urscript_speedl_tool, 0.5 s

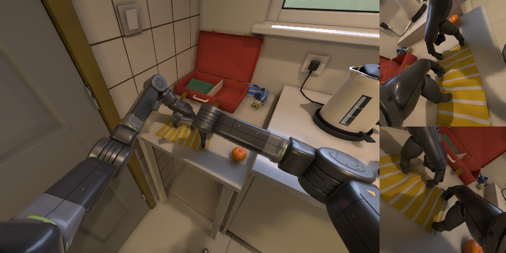R 56 481 449, 1 100 2, 23 -2 97, 73, tips 15 2 124, 23 90 125, 6 90 125, -9 40 66, -21 39 60. L -32 481 519, 1 100 0, -100 1 7, 56, tips 14 -8 124, 23 -80 126, 6 -79 125, -10 -41 64, -21 -39 59. Base. Head 13 38. Camera 1336, -1 68 73, 100 2 0

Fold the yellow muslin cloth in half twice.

speedl(in_tool([-0.027, -0.016, -0.085, -0.06, 0.00, -0.02]), a=5) # right
rq_move(69) # right
set_thumb([0.001, -0.001, 0.000]) # right
set_index([0.000, 0.001, 0.000]) # right
set_middle([0.000, 0.001, 0.000]) # right
set_ring([-0.002, 0.000, 0.002]) # right
set_little([0.000, 0.000, 0.000]) # right
speedl(in_tool([0.006, 0.002, -0.032, 0.00, 0.01, 0.11]), a=5) # left
rq_move(57) # left
set_thumb([-0.001, 0.017, 0.001]) # left
set_index([0.000, -0.026, 0.000]) # left
set_middle([0.000, -0.026, 0.000]) # left
set_ring([0.000, 0.000, 0.006]) # left
set_little([0.000, 0.000, 0.000]) # left
set_base([0.000, 0.000, 0.000])
set_head([0.00, 0.00])
